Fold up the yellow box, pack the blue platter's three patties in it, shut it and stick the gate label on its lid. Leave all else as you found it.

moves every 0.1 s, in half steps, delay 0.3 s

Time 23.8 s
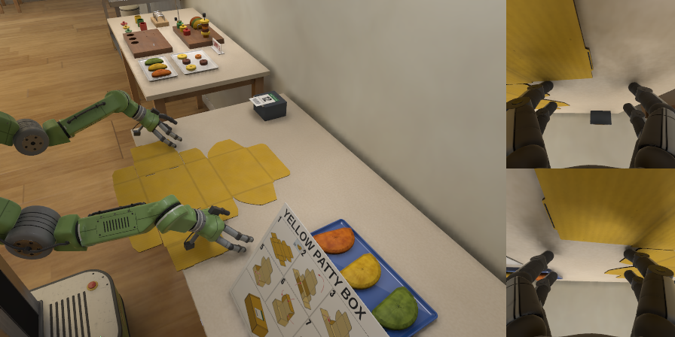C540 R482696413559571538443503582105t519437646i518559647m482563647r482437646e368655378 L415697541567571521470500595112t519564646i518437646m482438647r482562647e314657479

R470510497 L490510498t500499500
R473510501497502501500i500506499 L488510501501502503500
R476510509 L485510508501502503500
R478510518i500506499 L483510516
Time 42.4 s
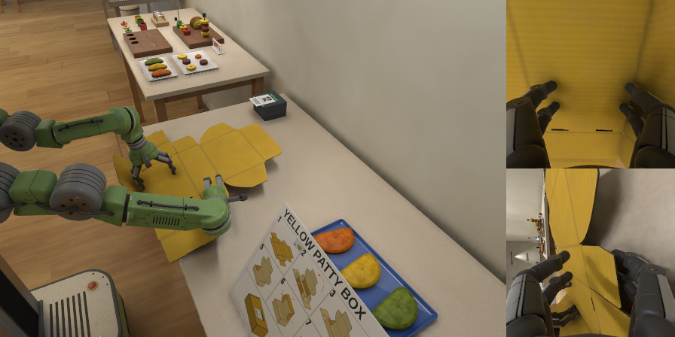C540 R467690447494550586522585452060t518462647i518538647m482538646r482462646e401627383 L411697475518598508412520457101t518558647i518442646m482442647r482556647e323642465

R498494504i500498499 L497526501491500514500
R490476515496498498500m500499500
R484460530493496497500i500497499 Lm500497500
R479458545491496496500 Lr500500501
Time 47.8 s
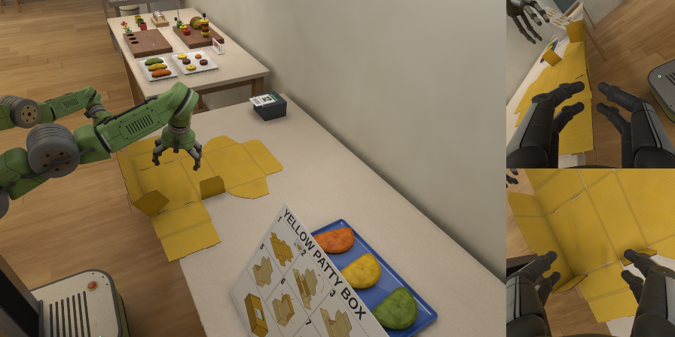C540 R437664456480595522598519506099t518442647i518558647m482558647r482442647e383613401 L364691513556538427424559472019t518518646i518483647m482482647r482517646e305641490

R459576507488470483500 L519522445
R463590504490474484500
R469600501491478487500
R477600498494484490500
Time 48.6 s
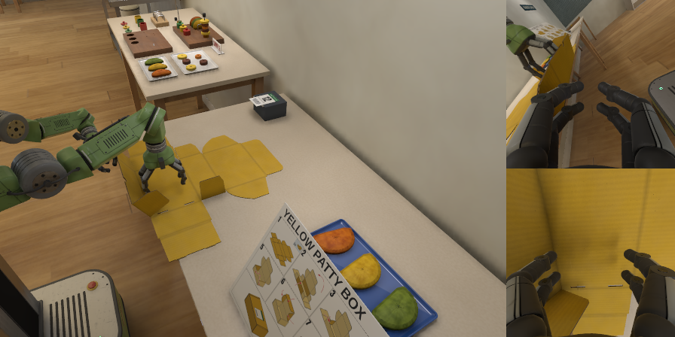C540 R422693459498600502590501543099t518442647i518558647m482558647r482442647e368633403 L361699493556531423426561471020t518518646i518482647m482482647r482518646e301646476

R496522498498500504500 L560494533495496506500t500504500i500496500m500496500r500504500
R497522496 L560492526493496510500t500503500i500497500m500497500r500503500
Rr500502501 L558492512490496515500t500506500i500494500m500492500r500506500
Rm500502501 L555492502489494519500t500502500i500497500m500494500r500503500
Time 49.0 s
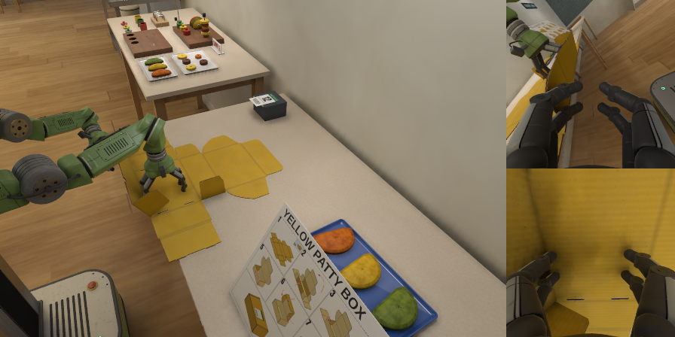C540 R422699459499600501590500544099t518442647i518558647m482557646r482441646e368635403 L367699496556531423426560470024t518520646i518480647m482480647r482520647e304646481

R495522496 L545494490486494524500t500507500i500491500m500489499r500507500
Rr500503501 L538494480484494528500t500502500i500494500m500497500r500503500
Rm500503501r500504502e501504498 L530492474486496529500t500507500i500488500m500494500r500507500e512498494
L524492469486498529500t500502500i500491500m500499500r500503500
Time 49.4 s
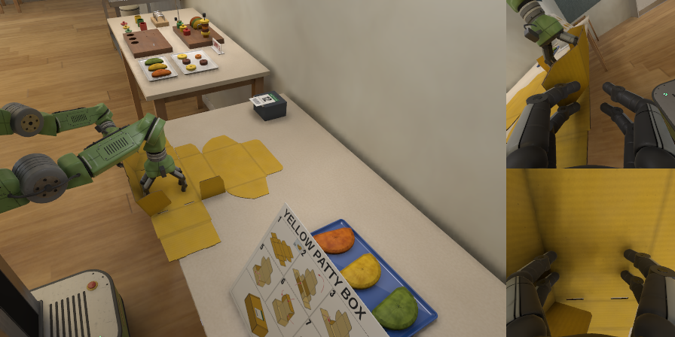C540 R422699459500600501590500544099t518442647i518557646m482556646r482440646e368635403 L379697499555531422421550464033t518525646i518476646m482475647r482525647e310646487

Rm500504501 L516492466487500527500t500507500i500485500m500494500r500508500
Rm500504500r500504501 L513492464490500522500t500502500i500490500m500498500r500503500
Rr500505501 L508494464493500514500t500507500i500486500m500493500r500508500
Rm500505500 L507494466497500507500t500503500i500492500m500497500r500503500
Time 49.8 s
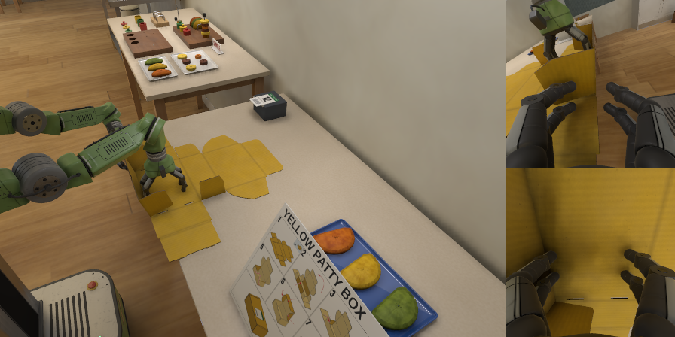C540 R422699459500600501590500544100t518442647i518558647m482557647r482440646e368635404 L385696494550533420414528458046t518531647i518469646m482469647r482530647e313645487

L514492467t500508500i500489500m500492500r500508500
Rr500505502 L520494467t500502500i500497500m500498500r500501500
Rm500505500 L520496472i500501501
Rr500506502 L520498476502500496500t500497500i500501501m500503500r500497500
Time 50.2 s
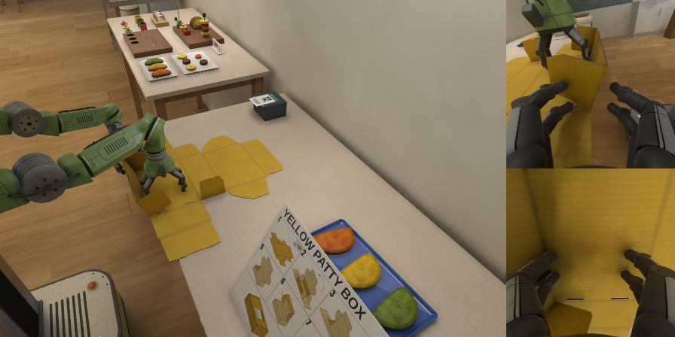C540 R422699459500600500590500544100t518442647i518558646m482557646r482441646e368635404 L386694487546534418411516456065t518537647i518456646m482464646r482537647e313643483

L517502477503502495500t500495500i500509501m500501500r500495500
Rm500506500 L512502479502504496500t500493500i500512500m500499500r500493500
L509502482501504498500t500495500m500499500r500495500
L508504484500504500500t500493500r500493500
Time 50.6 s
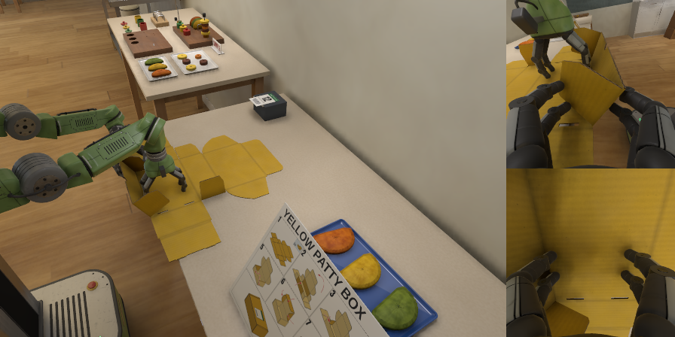C540 R422699459500600500590500544100t518442647i518558646m482557646r482441647e368635404 L390693481547534418412517456070t518539647i518453646m482461646r482538647e312644480

L506504487500504500500t500490500i500497500r500489500
Rr500507501 L503502488t500494499i500508499m500510499r500491498
Rm500506500 L502502492i500511499m500511499r500493498
L501502494t500494498i500520497m500516498r500491497
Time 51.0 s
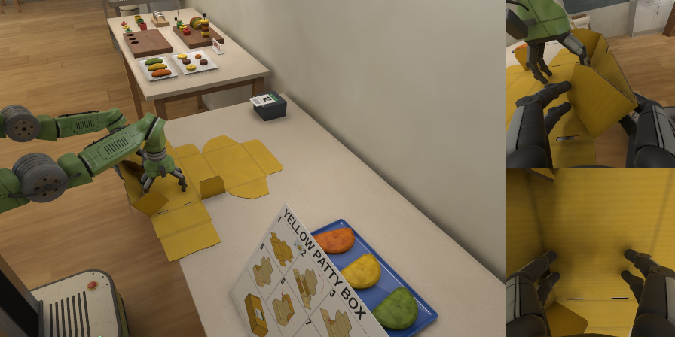C540 R422699459499600500590500544100t518442647i518558646m482557646r482441647e368635404 L392694477545534417411519459052t518532647i518464647m482461646r482532647e313644479

Rm500506500 L500502496501500498500t500492498i500514498m500513498r500491498
Rr500507502 L497502496t500491498i500511498m500512498r500490498
Rm500507500 L498502499501500498500t500490498i500508498m500510498r500490498
Lt500490498i500509498m500510498r500490498
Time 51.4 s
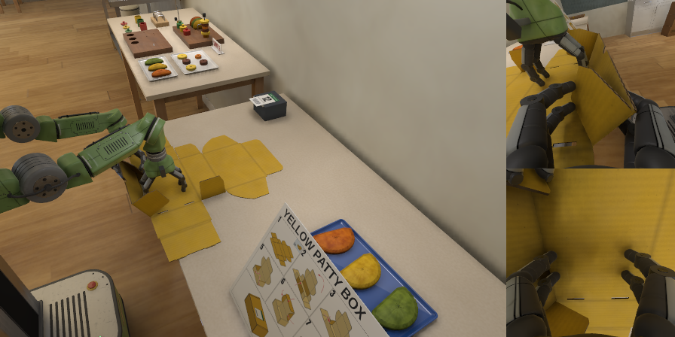C540 R421699459500600500590500544100t518442647i518558646m482558646r482441646e368635404 L392694475544534417410519460037t518525646i518473646m482470646r482521645e312645478

Lt500489497i500510497m500511497r500491497
Lt500490498i500510497m500510498r500490497
Lt500491498i500510497m500510498r500488496
L504500502t500491497i500511496m500510497r500487494
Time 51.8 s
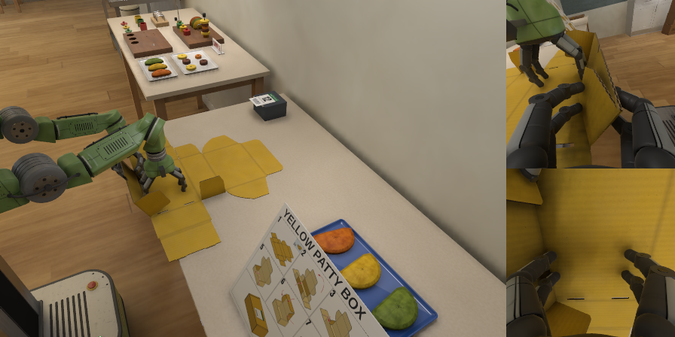C540 R421699459500600500590500544100t518442647i518558646m482558647r482442647e368635404 L391694475545534417411521460016t518516644i518485643m482482644r482510643e312645478

Lt500490496i500513495m500512496r500485493
L504500500t500489495i500515494m500513495r500484492
Li500516493m500513495r500483491
Lt500488494i500517492m500514494r500482490
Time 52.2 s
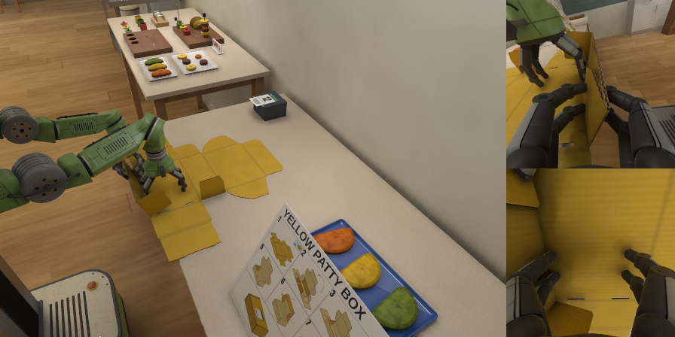C540 R421699459500600500590500544100t518442647i518558646m482558647r482442647e368635404 L391694475545534417411521460007t518511644i518488643m482486644r482508643e312645478

Lt500487494i500518492m500515494r500481490
Lt500486494i500519491m500516493r500479489
Lt500489495i500515493m500513495r500484492
L506500505499500502500t500497499i500505498m500504499r500494498
L508500511498500504500t500501500i500499500m500499500r500501500
L510498516498498504500t500501500
L508498520498496504500t500499499i500501500m500500499r500498499
L503498526498496504500t500499499i500500499m500499500r500497499
Rm500504500 L499498530497496505500t500501499i500498500m500497500r500498498
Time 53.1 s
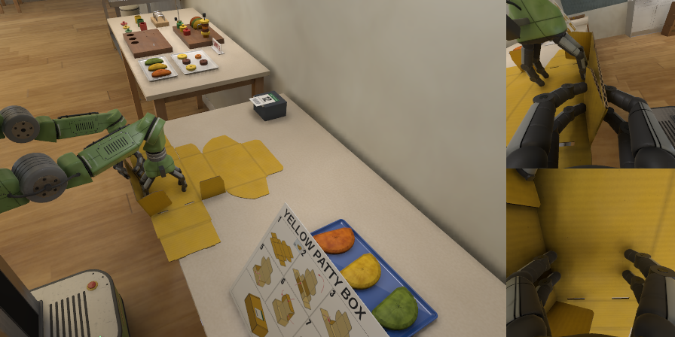C540 R421699459499600500590500544100t518442647i518558646m482560647r482442647e368635404 L392694476544534417410519460008t518512645i518488644m482487644r482509644e313645479

L495498533t500510500i500490501m500490502r500507499
L490498535498498504500t500506501i500492502m500494502r500503499
L484498539497500505500t500511501i500487502m500490502r500509500
Rm500503499 L478500541t500515500i500482501m500487501r500515500
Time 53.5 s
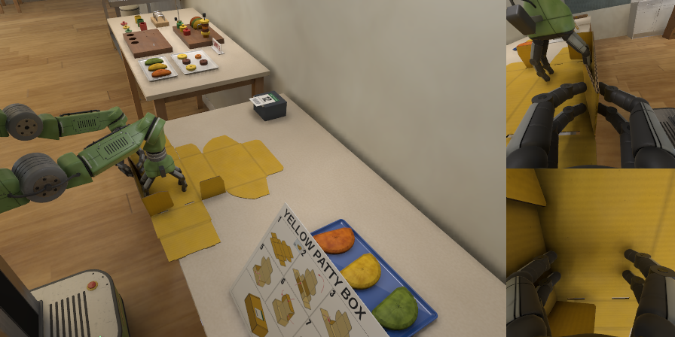C540 R421699459499600500590500544100t518442647i518558646m482560647r482443647e368635404 L392693480545534418411516457012t518514645i518486644m482486643r482515646e314644481

L479502545t500520499i500483501m500484501r500518500
L480500548498498504500t500505501i500497501m500495501r500505501
Rr500506501 L490488557494492513500t500501501i500498501m500494501r500504501e507492532
Rm500502500e499510497 L501478563487484523500t500500501i500498500m500495500r500504501e510494536
